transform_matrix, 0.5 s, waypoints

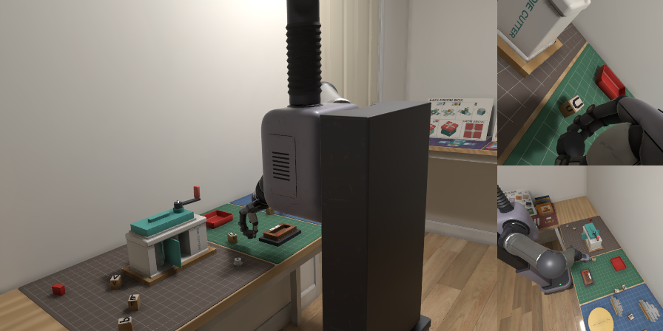R 414 -183 52, 0 0 -100, 100 -9 0, 23, tips 12 20 105, 20 55 105, 5 55 105, -9 36 47. Base. Camera -437 639 552, 69 -68 -23, -71 -70 -5
matrix: 0.093 0.996 -0.001 0.414 0.996 -0.093 -0.001 -0.183 -0.001 -0.001 -1.000 0.052; gripper: 0.023; thumb: 0.012 0.020 0.105; index: 0.020 0.055 0.105; middle: 0.005 0.055 0.105; ring: -0.009 0.036 0.047
base: 0.000 0.000 0.000

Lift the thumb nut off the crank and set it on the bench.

matrix: 0.099 0.995 0.001 0.412 0.995 -0.099 -0.002 -0.187 -0.002 0.001 -1.000 0.018; gripper: 0.008; thumb: 0.015 0.036 0.101; index: 0.018 0.047 0.104; middle: 0.005 0.048 0.102
